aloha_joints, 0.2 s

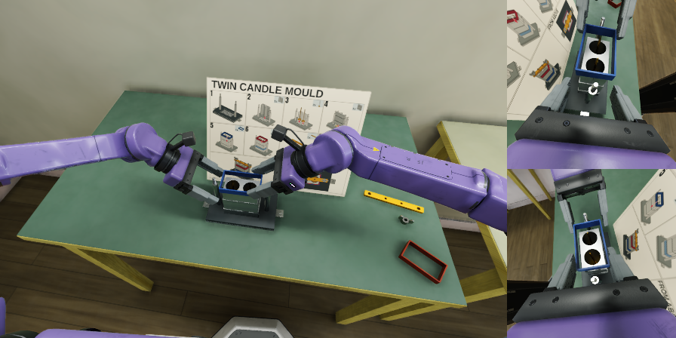R joints 77 46 93 113 88 51 -40, 453 17 996, 4 74 -67, 100 -9 -4, 58. L joints 106 58 54 107 134 51 -96, 461 121 958, -6 -75 -65, -100 8 0, 74. Torso joints 786. Base. Camera 124 5 1493, 59 4 -80, 6 -100 0
[1.846, 1.010, 0.936, 1.873, 2.331, 0.883, -1.678, 0.79, 1.351, 0.803, 1.620, 1.972, 1.536, 0.883, -0.698, 0.62, 0.786, 0.000, 0.000, 0.000]

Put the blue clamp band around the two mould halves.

[1.837, 0.996, 0.939, 1.874, 2.335, 0.864, -1.665, 0.79, 1.300, 0.784, 1.605, 1.920, 1.570, 0.866, -0.748, 0.51, 0.786, 0.000, 0.000, 0.000]
